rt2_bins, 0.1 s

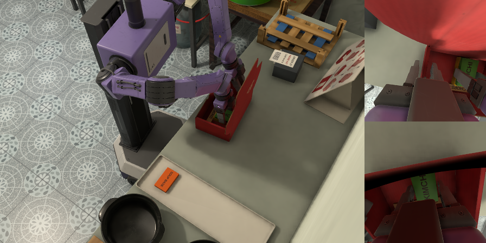R 461 -41 42, 14 -1 -99, -3 -100 1, 64. L 470 104 78, 41 0 -91, -2 -100 0, 32. Base. Camera 778 -924 1387, -29 48 -83, 89 45 -6

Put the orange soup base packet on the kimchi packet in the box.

0 125 127 145 128 128 128 82 128 128 128 128 128 128 169 128 128 128
